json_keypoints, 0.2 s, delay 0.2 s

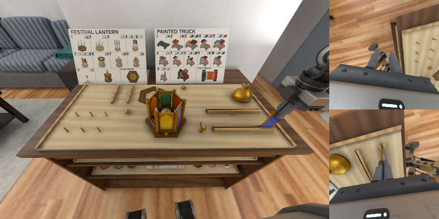R 336 -459 111, 0 0 -100, -99 15 0, 4. L 292 425 194, 0 0 -100, 81 -58 0, 30. Base. Head -9 46. Camera 120 -13 427, 69 -11 -72, -16 -99 0
{"right": {"points": [335.8, -459.2, 231.0, 347.8, -461.0, 111.0, 324.3, -457.4, 111.0]}, "left": {"points": [291.9, 425.4, 314.2, 312.3, 410.7, 194.3, 271.9, 439.6, 194.2]}, "base": [0.0, 0.0, 0.000], "head": [-0.158, 0.800]}

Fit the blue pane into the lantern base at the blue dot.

{"right": {"points": [340.6, -435.3, 301.1, 353.9, -437.6, 181.1, 328.4, -432.9, 181.0]}, "left": {"points": [291.7, 425.5, 314.3, 312.2, 410.8, 194.3, 271.8, 439.7, 194.2]}}
